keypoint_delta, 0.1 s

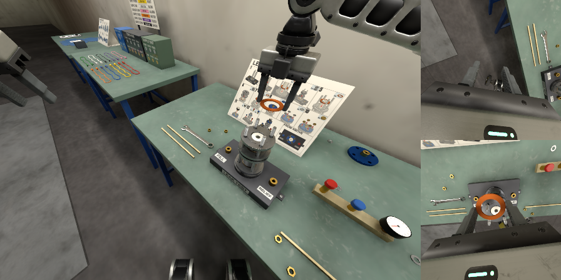R 172 203 345, 1 100 0, 79 0 -62, 63. L -392 159 283, -5 96 26, 98 0 20, 49. Base. Head 0 46. Camera 1281, 0 72 70, 100 0 0

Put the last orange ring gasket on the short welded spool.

R477517463507499503490499496 L500500500 B500500500 E500500
